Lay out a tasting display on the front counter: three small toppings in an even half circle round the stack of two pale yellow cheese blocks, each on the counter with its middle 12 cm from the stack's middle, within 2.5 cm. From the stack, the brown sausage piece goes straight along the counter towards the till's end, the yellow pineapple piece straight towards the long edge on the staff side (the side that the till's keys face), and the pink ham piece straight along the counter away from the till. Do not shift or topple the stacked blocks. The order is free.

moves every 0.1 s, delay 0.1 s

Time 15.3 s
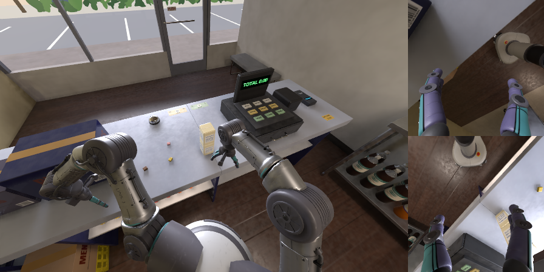C550 R521612313500600500408500538083t500450596i508549597m492549597e545567263 L398635284500600500592500462083t500550596i508451597m492451597e446565293

hold
R502500499 L501499503502498500500t500496500i500504500m500504500
R505500498 L503498507504496499500t500493500i500507500m500507500
R510500496 L506497513507494499500t500490500i500510500m500510500
R515500494 L508496518510492499500t500489500i500511500m500511500
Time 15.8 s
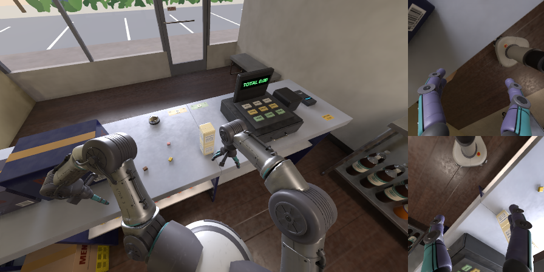C550 R523612312500600500408500538083t500450596i508549597m492549597e547566262 L400634288501600506594501467075t500543596i508458597m492458597e447564292

R520499493 L509494521512489499500t500491500i500511500m500511500
R524499492 L510494523512488500500t500493500i500511500m500511500
R527500490 L510494524513488500500t500495500i500511500m500511500
R530500489 L509494525514487500500t500495500i500504500m500504500
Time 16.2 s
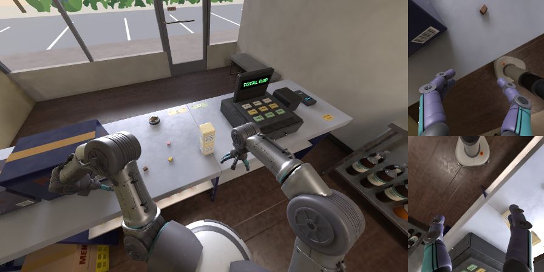C550 R533612308500600500408500538083t500450596i508549597m492549597e555562257 L404632298499597525599505484052t500534596i508470597m492470597e452561290

R532500488 L509494525513487501500t500494500i500505500m500505500e513496498
R532500488 L509493525513487501500t500493500e515497499
R532500488 L508493525513487502500t500498500i500506499m500506499e514497498
R532499488 L508493525513488502500t500484496i500517496m500517496e514497497
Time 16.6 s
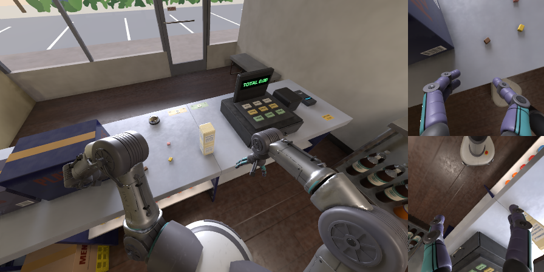C550 R548612303500600500408500538083t500450596i508549597m492549597e564560251 L407629310490590542599508506041t500528596i508475597m492475597e458559289

R530499489 L507493525513488503500t500501500i500501500m500501500e515498498
R528500490 L507492525513487503500t500500499
R524500491 L507492525513487503500t500502501i500494502m500494502
R520500493 L507492525513488504500t500501500i500496500m500496500
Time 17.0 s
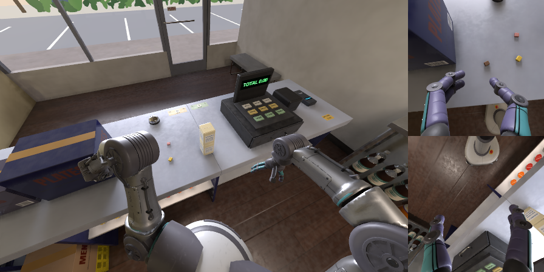C550 R560612299500600500408500538083t500450596i508549597m492549597e572560245 L410625321477579556596509527036t500525596i508478597m492478597e464559288

R515500495 L506493525513488505500i500498500m500498500
R511500496 L506492525513487505500
R506499498 L506492524512488505500
R502499499 L505493522511489505500
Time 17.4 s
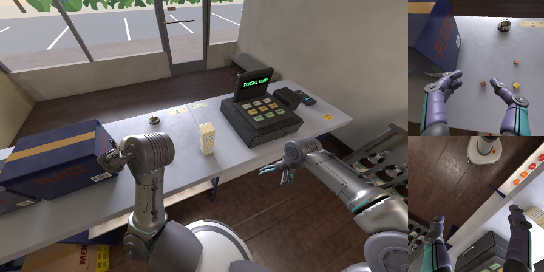C550 R565612297500600500408500538083t500450596i508549597m492549597e575561243 L413622332460566564588509546037t500525596i508476597m492476597e473562291

L504495518510491504500
L503496514508493504500
L502498508505496503500
L501499503
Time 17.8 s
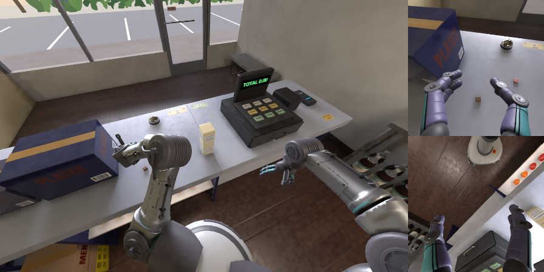C550 R565612297500600500408500538083t500450596i508549597m492549597e575561243 L414620338449555566582508556038t500525596i508476597m492476597e481568295

hold
hold
hold
R500502500 L500501499
R500506500e501506500 L500505499e500506500
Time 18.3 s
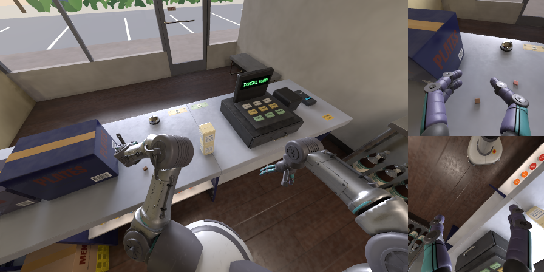C550 R565612297500600500408500538083t500450596i508549597m492549597e575560243 L414620339449555566582508556038t500525596i508476597m492476597e481568295

R500511500e501513500 L500511500e500512500
R500515499e501518500 L500516500e500517499
R500520499e500520500 L500521500e500520501
R500525500e500521501 L500525500e500524504
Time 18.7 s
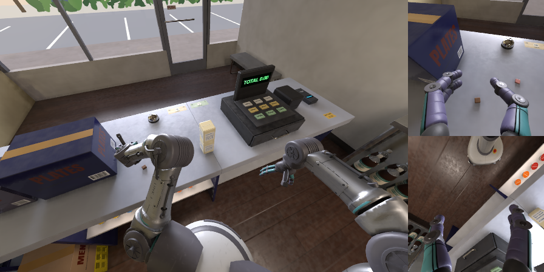C550 R565612297500600500408500538083t500450596i508549597m492549597e575561243 L414621339449555566582508556038t500525596i508476597m492476597e481568296

R500524500e500521501 L499524500e500524503
R500522500e500521500 L500522500e500522501
R499520500e500521500 L500521499e500521500
R500520500e500521500 L500520499e500521500
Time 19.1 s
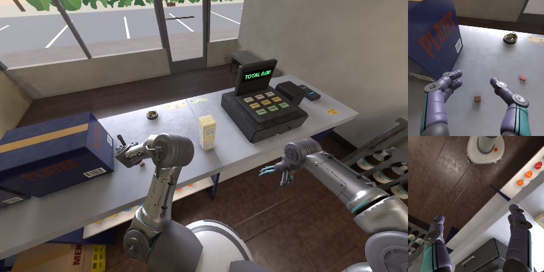C550 R565613297500600500408500538083t500450596i508549597m492549597e575561243 L414622339449555566582508556038t500525596i508476597m492476597e481569297

R500521500e500521500 L500520500e500521500
R500521500e500521500 L500521500e500521500
R500521499e500521500 L500521500e500521500
R500520499e500521500 L500520500e500521500
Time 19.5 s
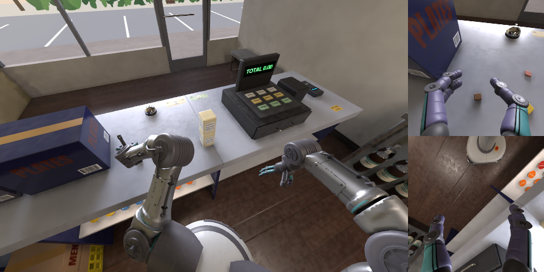C550 R565614297500600500408500538083t500450596i508549597m492549597e575561243 L414622339449555566582508556038t500525596i508476597m492476597e481570297

R500520500e500521500 L500520500e500520500
R500520500e500520500 L500520500e500520500
R500519500e500520500 L500519500e500519500
R500519500e500520500 L500519500e500520500
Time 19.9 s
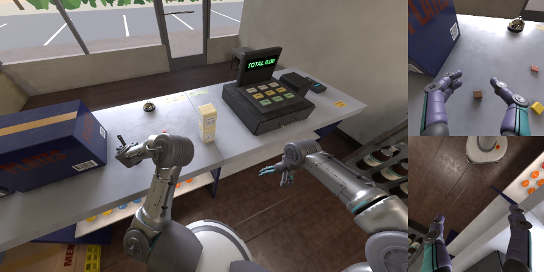C550 R565614297500600500408500538083t500450596i508549597m492549597e575561243 L414622339449555566582508556038t500525596i508476597m492476597e481570297

R500519500e500520500 L500519499e500520500
R500519500e500520500 L500519499e500519500
R500519500e500520500 L500520500e500519500
R500518499e500520499 L500518500e499518498
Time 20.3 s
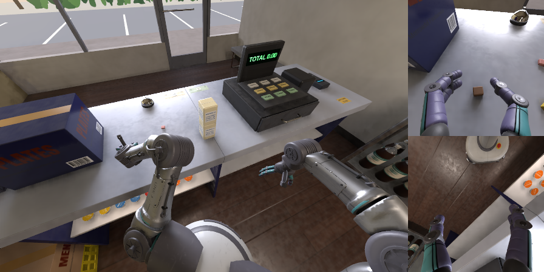C550 R565614297500600500408500538083t500450596i508549597m492549597e575561243 L414622339449555566582508556038t500525596i508476597m492476597e481570297

R500513499e499519499 L500513500e499514495
R500507500e499512499 L500507500e500509496
Le500503499
hold
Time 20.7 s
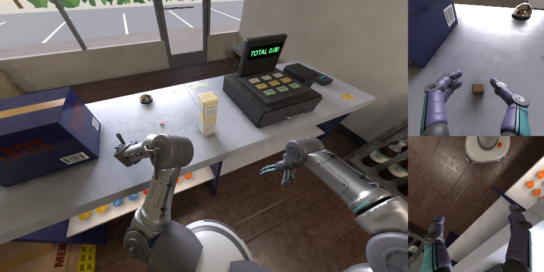C550 R565611297500600500408500538083t500450596i508549597m492549597e575561243 L414620339449555566582508556038t500525596i508476597m492476597e481568295

hold
hold
hold
L499512502t500499500i500501500m500501500
L499524504500499499500t500495499i500504499m500504499
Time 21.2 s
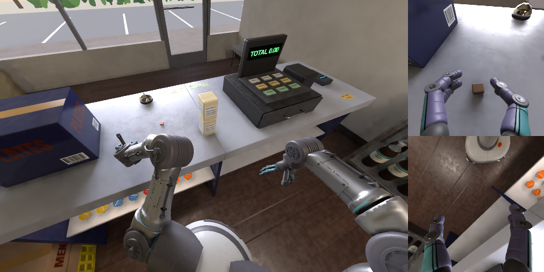C550 R565612297500600500408500538083t500450596i508549597m492549597e575561243 L414621339449555566582508556038t500525596i508476597m492476597e481570297

R499500500 L499527504500498499500t500499500i500501500m500501500
L499524503
L499518502
L500512501
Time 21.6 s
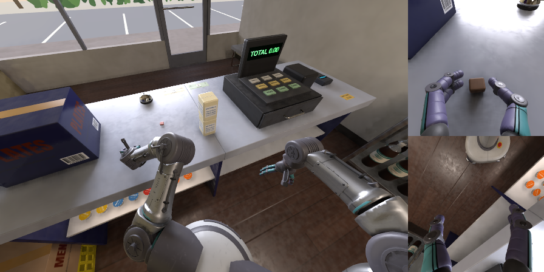C550 R565612297500600500408500538083t500450596i508549597m492549597e575561243 L413632340449556565581507558034t500523596i508478597m492478597e481579304

L500506500
hold
hold
R500500500 L500501500t500499500i500502500m500501500
L500499500t500495500i500505500m500505500
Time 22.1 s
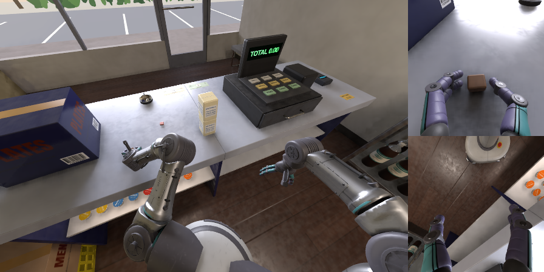C550 R565612297500600500408500538083t500450596i508549597m492549597e575561243 L413633341448555565581508557035t500524596i508478597m492477596e482580305

Lt500492500i500509500m500508500
Lt500490500i500505500m500511500
Lt500495500i500505500m500505500
Lt500501500i500501500m500505500
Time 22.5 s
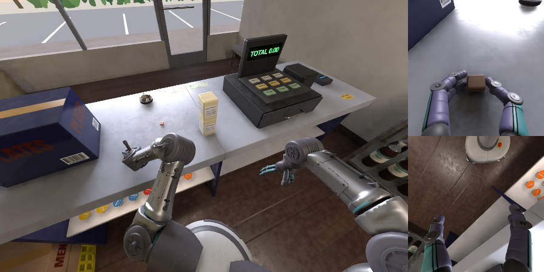C550 R565612297500600500408500538083t500450596i508549597m492549597e575561243 L413633341449556565581508557022t500516596i508483597m492484597e482579304

Lt500496499i500504499m500503499
L500499500t500489496i500509497m500507498
L500495499t500484494i500512496m500510497
L501490499t500488495i500509497m500508497
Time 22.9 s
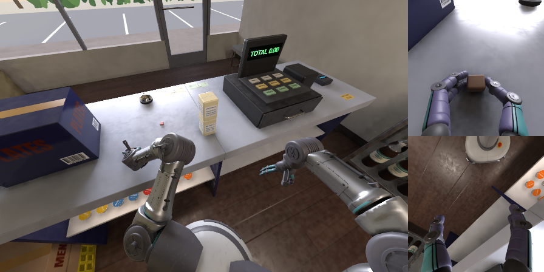C550 R565612297500600500408500538083t500450596i508549597m492549597e575561243 L414632340449556565581507557017t500514595i508487596m492484597e481578304

L501485498t500489496m500511496
L501483498i500505499m500512496
L501488499t500490497
hold
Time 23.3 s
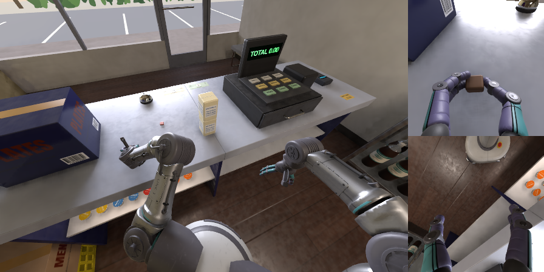C550 R565612297500600500408500538083t500450596i508549597m492549597e575561243 L414626340449556565581507558017t500514595i508487596m492484597e482573300

hold
hold
L508499505497502499500
L518499510495505497500
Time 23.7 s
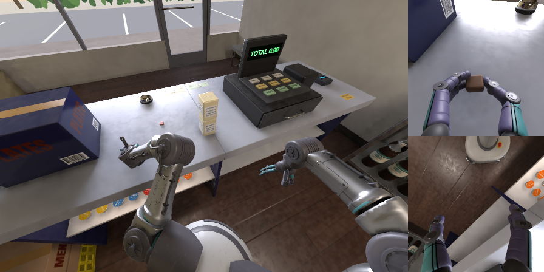C550 R565612297500600500408500538083t500450596i508549597m492549597e575561243 L416626341450557565582508556017t500514596i508487596m492484597e482572299

L529498514494508496500
L537498516492511495500
L544499516492513495500
L549499514493514495500
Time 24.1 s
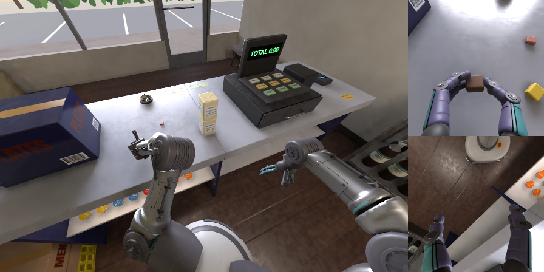C550 R565612297500600500408500538083t500450596i508549597m492549597e575561243 L431626348464567565590507542017t500514596i508488596m492484597e482565291

L552498510494514496500
L552499507495513497500
L552499504497512498500
L553498502499511499500
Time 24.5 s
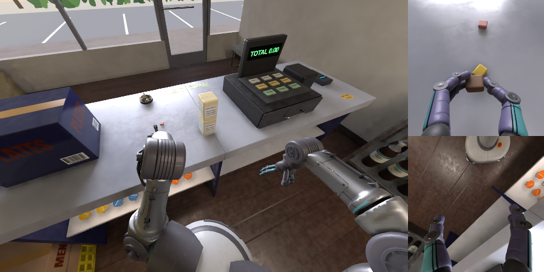C550 R565612297500600500408500538083t500450596i508549597m492549597e575561243 L455626351480573565597506523017t500514596i508488596m492484597e479559283

L553499500500510499500
L553499499500510499500
L553498499501510499500e503499495
L552497498502509499500e510501496
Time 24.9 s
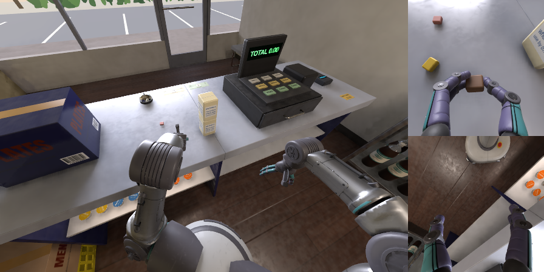C550 R565612297500600500408500538083t500450596i508549597m492549597e575561243 L479625351491573568600505508017t500514596i508488596m492484597e480557280

L553497498501509500500e508502499
L553496500501509499500
L552496502501509499500
L552495504501510499500
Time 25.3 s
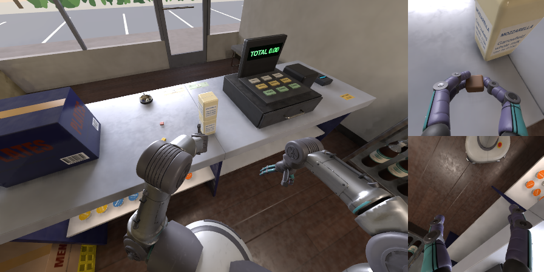C550 R565612297500600500408500538083t500450596i508549597m492549597e575561243 L502623351501572570600504494017t500514596i508488596m492484597e483559281

L552495508502509499500
L550496513503508499500
L548497519503508499500t500490496i500503499
L545498525504507500500
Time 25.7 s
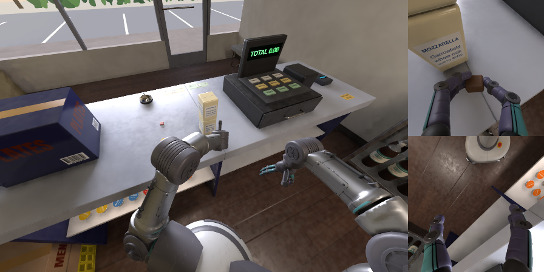C550 R565612297500600500408500538083t500450596i508549597m492549597e575561243 L525622357511569571598504482016t500514596i508489596m492484597e487566290

L537500529505505500500t500488495i500504499m500514495
L528503533506503499500t500487494i500505498m500515494
L515508538507502499500t500485493i500506498m500517493
L504513540508501500500
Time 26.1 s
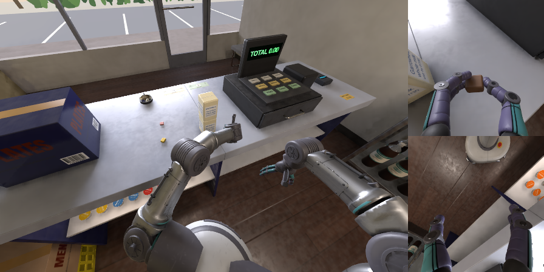C550 R565612297500600500408500538083t500450596i508549597m492549597e575561243 L537624371515563576597505477015t500513595i508489596m492484597e493583300

L496516535508500500500m500518493
L492518527506500500500
L493517517504500500500t500488495i500503499m500516494
L497513508t500490497i500501500m500515495
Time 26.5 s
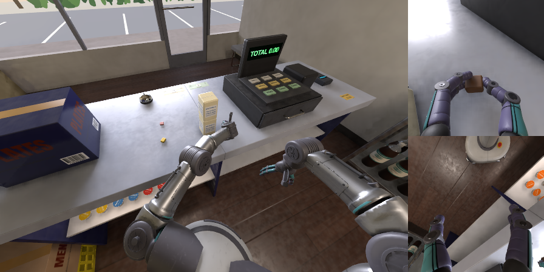C550 R565612297500600500408500538083t500450596i508549597m492549597e575561243 L535632383515557581597508477015t500513595i508490596m492484597e494598306

L500507503
Lt500490496
L499502500500499500500t500488495m500516494
Lt500486494i500503500m500517494
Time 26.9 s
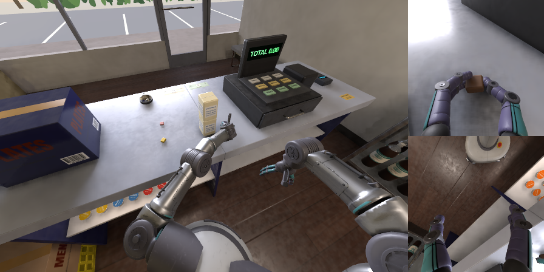C550 R565612297500600500408500538083t500450596i508549597m492549597e575561243 L535633384514556582597508478015t500513596i508490596m492485597e495600306

Lt500484493i500504499m500518493
Lt500488495i500503499m500514495
Lt500496499i500501500m500505499
Lt500501500i500499500m500499500
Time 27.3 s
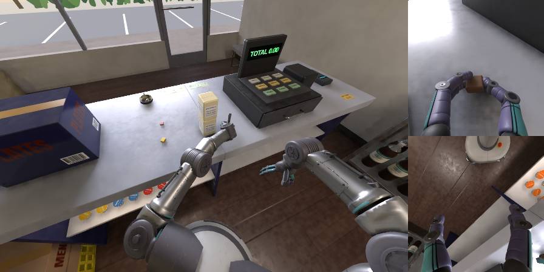C550 R565612297500600500408500538083t500450596i508549597m492549597e575561243 L535633384514555582597508478015t500514596i508490596m492484596e495600306

hold
Lt500501500i500498500m500499500
Li500497501m500499500
L500501500t500502500i500495501m500497500
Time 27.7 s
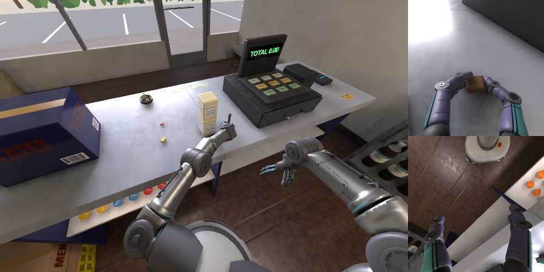C550 R565612297500600500408500538083t500450596i508549597m492549597e575561243 L535633384514556582597508478018t500516596i508490595m492483597e495600306

Lt500506500i500488501m500494500
Li500485501m500495500
Li500484501m500497500
Li500488501m500501500
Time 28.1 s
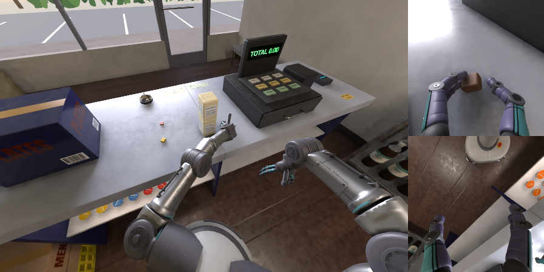C550 R565612297500600500408500538083t500450596i508549597m492549597e575561243 L535633384514556582597508478032t500521596i508478596m492478597e495601306

Li500493500m500501500
Li500502500
Li500505500
Li500506500
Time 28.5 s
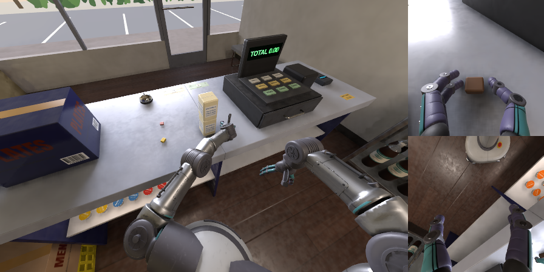C550 R565612297500600500408500538083t500450596i508549597m492549597e575561243 L535633384514556582597508478034t500522596i508475597m492478597e495601306

hold
hold
L501491496t500502500i500499500m500498500
L503481490498500500500t500503500i500498500m500497500
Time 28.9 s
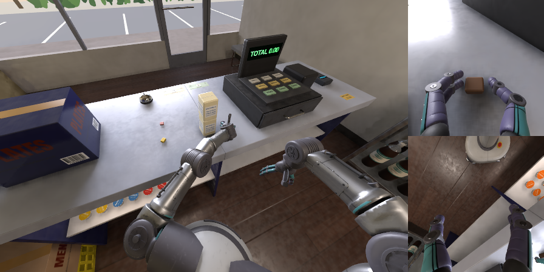C550 R565612297500600500408500538083t500450596i508549597m492549597e575561243 L535632383514556582597508478033t500522596i508478597m492478597e495599305

L508476481495500501500
L510476472492501503500
L505477462489501504500e496460484
L495480457486501504500e489456482
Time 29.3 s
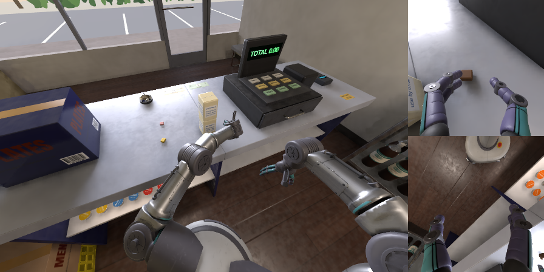C550 R565612297500600500408500538083t500450596i508549597m492549597e575561243 L538622372513565575597509476037t500525596i508476596m492476597e494584301

L481485459485501504500
L468490464486502504500
L460493469486502503500
L456494473487502503500
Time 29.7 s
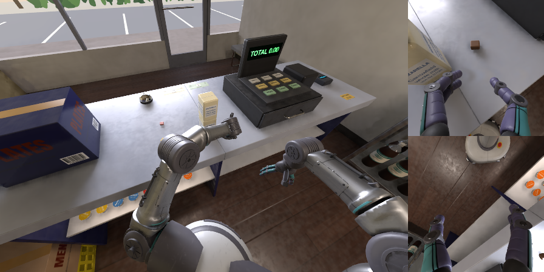C550 R565612297500600500408500538083t500450596i508549597m492549597e575561243 L525617355510580559596508472038t500525596i508476596m492476597e480568295

L453496477488501503500
L451497481488501503500
L450498487488501503500e458494496
L449500492488501503500e460499497
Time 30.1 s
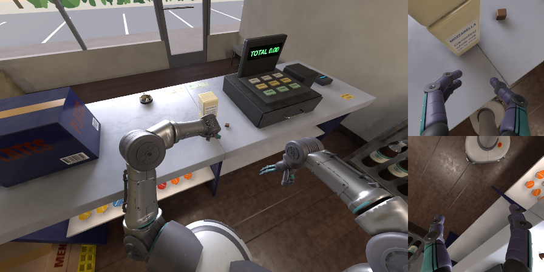C550 R565612297500600500408500538083t500450596i508549597m492549597e575561243 L504616347508590543595507469038t500525596i508476596m492476597e461562293

L448501498488501503500
L448502504487500503500
L449503509487500503500
L450504513488500502500
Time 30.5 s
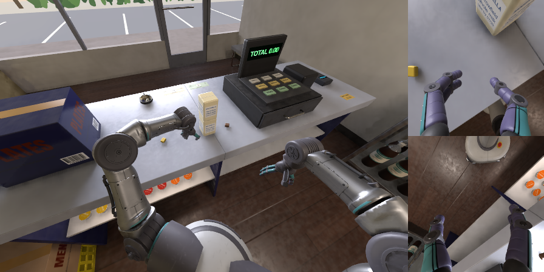C550 R565612297500600500408500538083t500450596i508549597m492549597e575561243 L481617348504597525594505467038t500525596i508476596m492476597e445566294

L450506515488500502500
L451506515488500503500
L454506515489500502500
L459506513491500502500
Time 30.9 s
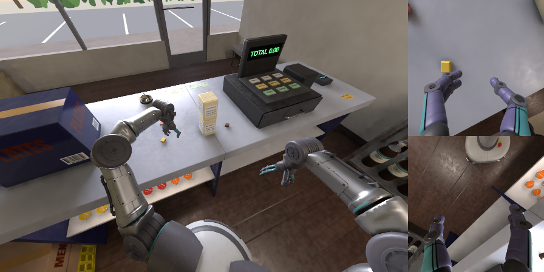C550 R565612297500600500408500538083t500450596i508549597m492549597e575561243 L460619354502600507594501466038t500525596i508476596m492476597e439575299

L467505510493500502500
L476503507495500501500
L488501503
hold
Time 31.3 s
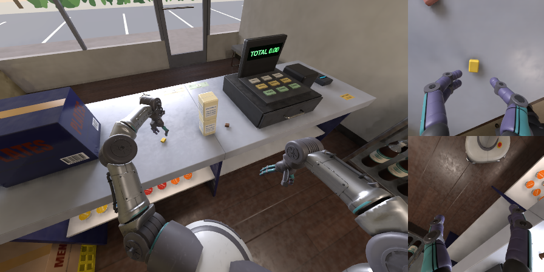C550 R565612297500600500408500538083t500450596i508549597m492549597e575561243 L449621357500600499594500466038t500525596i508476596m492476597e439579302

L500500500
L500500500
L500502500t500498500i500502500m500502500
L500511500i500501500m500501500
L500520499500501500500t500493499i500505500m500505500
